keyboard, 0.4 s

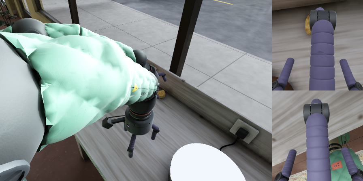R 31 495 312, 0 100 0, 66 0 -75, 102. L 137 530 641, 47 83 30, 81 -26 -53, 102. Camera 622, 4 65 76, 100 -6 0

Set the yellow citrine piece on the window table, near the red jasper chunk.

R> a1 r2
